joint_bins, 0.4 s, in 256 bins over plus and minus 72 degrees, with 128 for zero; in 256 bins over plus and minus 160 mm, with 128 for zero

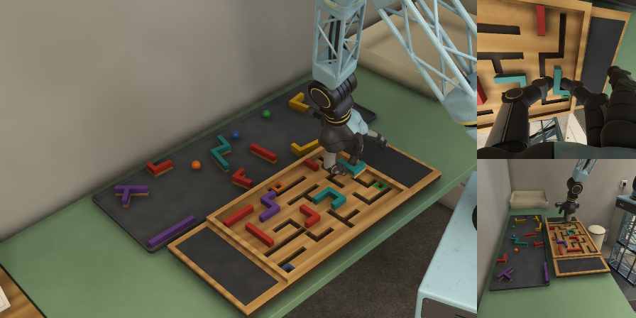R joints -1 34 -26 131 -4 14 94, 492 -253 99, -4 -27 -96, -36 -90 26, 9, tips 0 -16 176, 30 100 174, 0 16 178, -30 100 174. Torso joints 547. Base. Camera -21 1083 1231, 42 -67 -61, -88 -48 -7

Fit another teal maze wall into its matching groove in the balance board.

130 127 127 133 127 122 125 0 128 128 128 128 128 128 128 128 128 128 128 128 128 128 128 128
